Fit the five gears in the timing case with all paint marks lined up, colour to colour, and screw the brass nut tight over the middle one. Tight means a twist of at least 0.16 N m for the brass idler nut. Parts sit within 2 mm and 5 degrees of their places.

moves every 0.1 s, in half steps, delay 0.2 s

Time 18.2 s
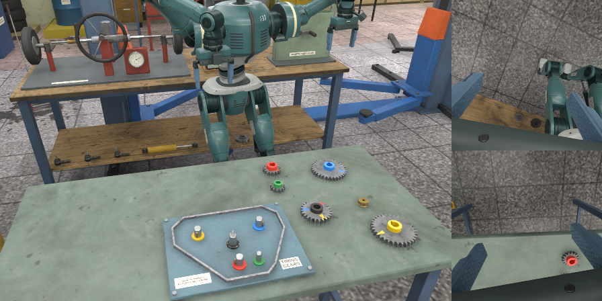C531 R487621555499600500592500540110e428545596 L621614648500600499408500461110e633570722

hold
B502499500
B509496500
B518492500
B527488499
B535485499
B543481499
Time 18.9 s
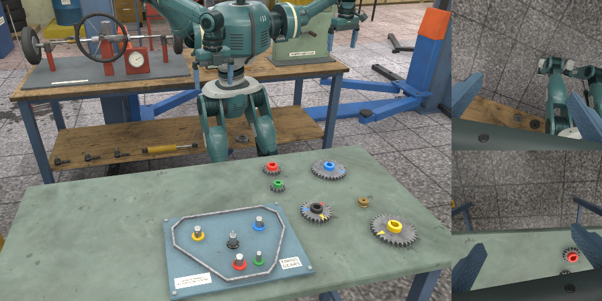C531 R487621548499600500592500540110e427545589 L621614640500600499408500461110e632570714

B549478500
B555476499
B559475499
B562473499
B563472499
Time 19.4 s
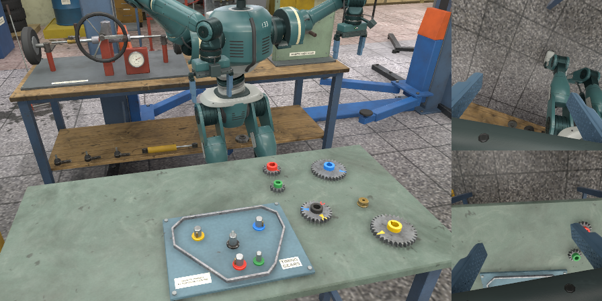C531 R486621522500600500592500540110e427545566 L620614614500600499408500461110e632570692

B564472499
B562473499
B561473499
B557475499
B552477499
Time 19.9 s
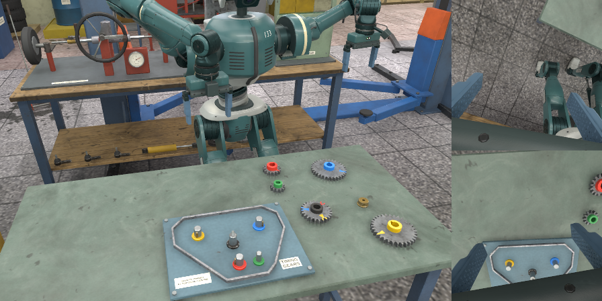C531 R485621482499600500592500539110e426545523 L620614573500600499408500461110e632570647

B546480499
B539483499
B533486500
B523490500
B515493500
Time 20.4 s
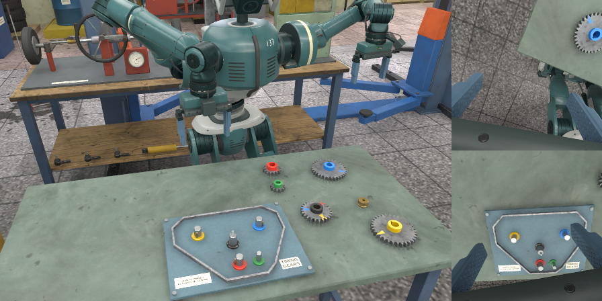C531 R485621458499600501592500539110e425545501 L619614548500600499408500462110e632570624

hold
hold
hold
hold
hold
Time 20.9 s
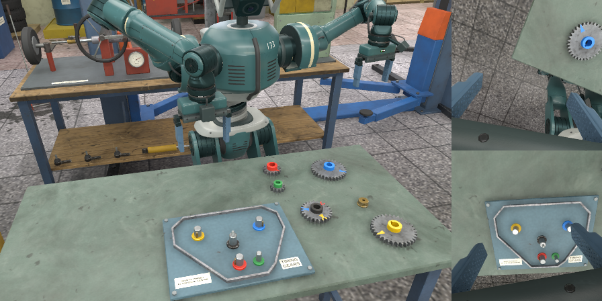C531 R484621452499600500592500539110e425545493 L619614543500600499408500462110e632569617

R478504498500502500460e475518500
R453508497500502500460e450536504
R422514493500504500460e430548517
R397520489500506500461e417552532
R379522489500506500500
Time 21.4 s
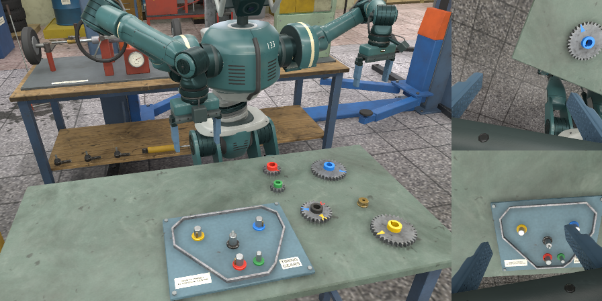C531 R475622452499600500593500537086e416551495 L619614543500600499408500462110e632570617

R373522490500506500500
R375522489501506502500e427578545
R377524490501506502500e439574548
R382524490e453562547
R387522491499504503500e470532545
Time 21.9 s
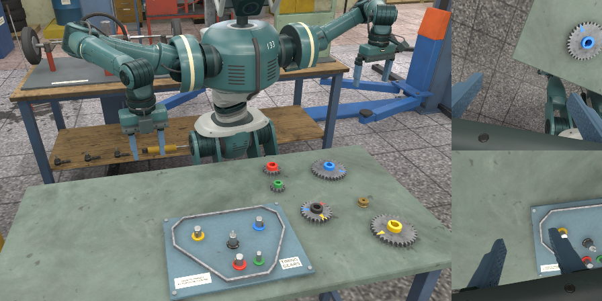C531 R442628449500600500595499532056e395571507 L619614543500600499408500462110e632570617

R393528502499506503500e481496550
R401542518501506502500
R455548539501506502500
R536542556499508503500
R593534562499508503500
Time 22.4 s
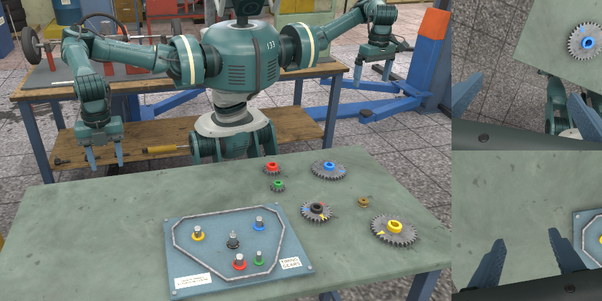C531 R419636451500600501596500528056e390573518 L619614543500600499408500462110e632570617

R611528561500506500500
R615528560502506499500
R614526558502506499500
R602524553
R586520543499504498500
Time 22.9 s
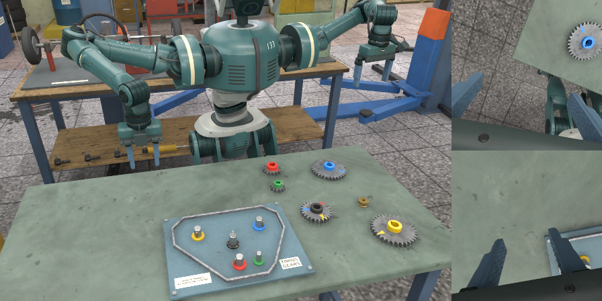C531 R447646468499600501598501522056e390576514 L619614543500600499408500462110e632570617

R570516535499506498500
R571516537502506499500e539668437
R590520543502506499500e572644422
R608522552500504500500e599606410
R616526559500504500500e612570408
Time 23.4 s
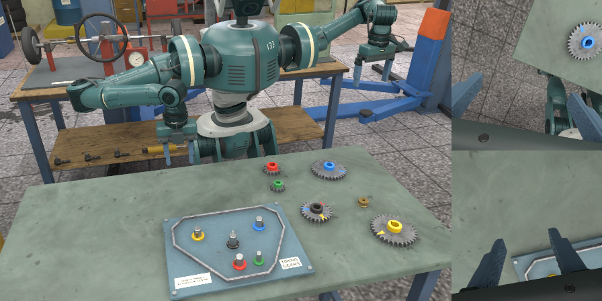C531 R466650478500600500598500518056e394606501 L619614543500600499408500462110e632570617

R614526558500504500500e618538411
R616526559500506500500e627516415 Le496494502
R615526560502506499500e633498426
R616526561501506497500e638482437
R616526561501506497500e644468447
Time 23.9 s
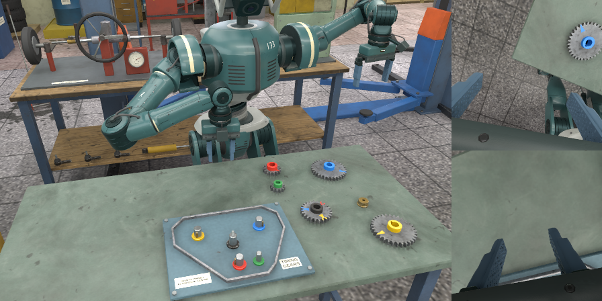C531 R500657494499600500599501513056e431623473 L619614543500600499408500462110e632569617

R615526560502508499500e646472464
R610526555e637496489
R595522547504506498500
R575516540503506496500
R553512529503506496500
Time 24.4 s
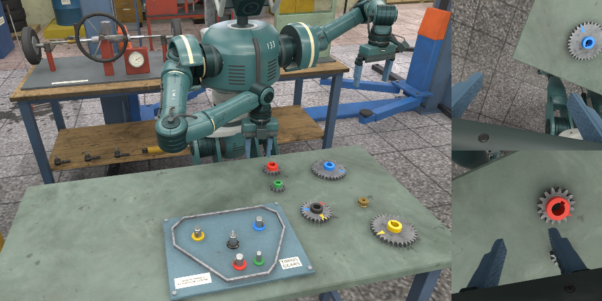C531 R526663507499600499600501509056e462619465 L619614543500600499408500462110e632570617

R534508518
R515504508502502499500
hold
hold
R501510497
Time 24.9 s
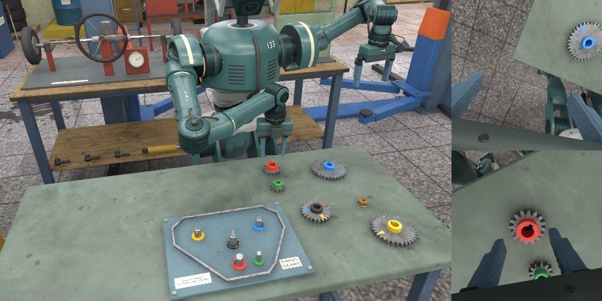C531 R536666512500600500600500505056e477622468 L619614543500600499408500462110e632570617

R500522496
R499532494
R499538494
R500538496
R501532497
